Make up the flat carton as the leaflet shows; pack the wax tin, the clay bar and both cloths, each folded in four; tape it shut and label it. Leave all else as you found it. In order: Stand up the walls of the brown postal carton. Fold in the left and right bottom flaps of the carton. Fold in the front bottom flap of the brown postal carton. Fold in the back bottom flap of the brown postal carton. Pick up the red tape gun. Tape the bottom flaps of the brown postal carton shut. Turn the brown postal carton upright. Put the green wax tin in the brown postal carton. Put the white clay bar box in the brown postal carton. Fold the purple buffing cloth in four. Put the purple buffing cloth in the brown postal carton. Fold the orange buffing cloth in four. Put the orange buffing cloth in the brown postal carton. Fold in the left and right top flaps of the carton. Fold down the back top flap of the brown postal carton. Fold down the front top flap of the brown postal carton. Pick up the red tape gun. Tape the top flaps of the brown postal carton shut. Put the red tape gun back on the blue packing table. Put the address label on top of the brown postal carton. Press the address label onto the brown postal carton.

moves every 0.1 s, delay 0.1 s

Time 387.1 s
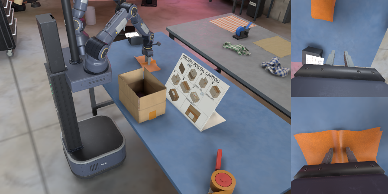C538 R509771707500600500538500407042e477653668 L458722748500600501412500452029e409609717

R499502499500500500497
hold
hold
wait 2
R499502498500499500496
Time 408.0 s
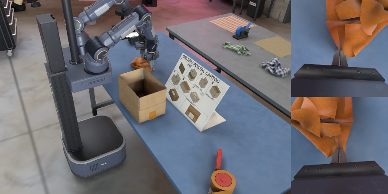C538 R516768686500600500582500557002e499648640 L499768727500600501403500477002e456645713

R503483497500503500500 L495483502500492500500e494489498
R504482496500503500500 L495482503500491500500e493488498
R505482496500503500500 L495481503500490500500e492488498
R505481496500504500500 L494481503500490500500e492488497
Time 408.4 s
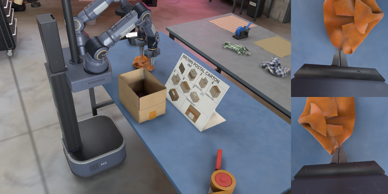C538 R518761685500600500585500553002e498643637 L497761728500600501406500467002e453640712

R504481496500504500500 L494481502500491500500e491488496
R502480495500503500500 L493481501500493500500e491488497
R499480495 L492480500500495500500e490486497
R495478495500501500500 L492478499500496500500e489485496
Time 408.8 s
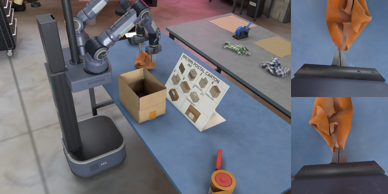C538 R520754684500600500587500549002e496639633 L495754729500600501411500455002e448634710

R492478495 L491477497e487485496
R492477494 L490477496e486485496
R491476494 L490476496e485484496
R491477494 L490477496e485486496
